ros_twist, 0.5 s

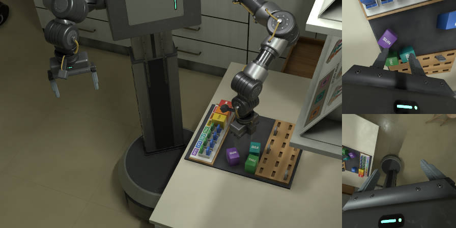R 542 -327 521, 0 0 -100, 0 -100 0, 110. L 544 222 105, -1 0 -100, -49 87 1, 56. Base. Camera 1781 -225 1606, -69 10 -71, 22 97 -7

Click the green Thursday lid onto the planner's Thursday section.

right_twist: {linear: {x: 0.000, y: 0.000, z: 0.000}, angular: {x: 0.00, y: 0.00, z: 0.00}}
right_gripper: {position: 0.110}
left_twist: {linear: {x: 0.107, y: 0.027, z: -0.051}, angular: {x: 0.00, y: -0.01, z: 0.70}}
left_gripper: {position: 0.056}
cmd_vel: {linear: {x: 0.000, y: 0.000}, angular: {z: 0.000}}
